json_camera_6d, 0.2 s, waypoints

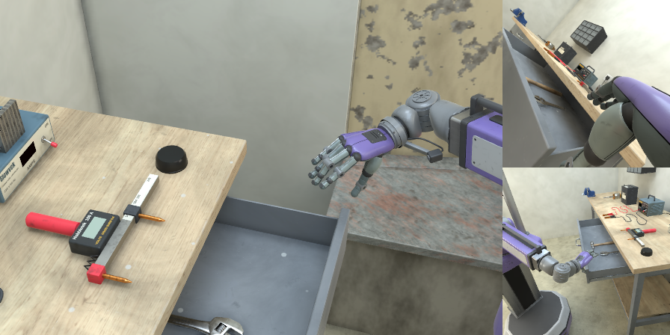R 170 38 1297, -52 79 31, -68 -16 -72, 93, tips 15 -10 122, 21 103 119, 4 105 123, -13 105 120, -28 101 98. Camera 1776, -1 -75 -66
{"arm": {"position": [0.170, 0.038, 1.297], "rotation": [0.516, 0.589, -0.623, -0.678, -0.164, -0.717], "gripper": 0.093, "thumb": [0.015, -0.010, 0.122], "index": [0.021, 0.103, 0.119], "middle": [0.004, 0.105, 0.123], "ring": [-0.013, 0.105, 0.120], "little": [-0.028, 0.101, 0.098]}}

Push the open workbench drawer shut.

{"arm": {"position": [0.219, 0.073, 1.300], "rotation": [0.580, 0.541, -0.609, -0.592, -0.234, -0.771], "gripper": 0.093, "thumb": [0.015, -0.010, 0.122], "index": [0.021, 0.103, 0.120], "middle": [0.004, 0.105, 0.123], "ring": [-0.013, 0.105, 0.120], "little": [-0.028, 0.101, 0.099]}}
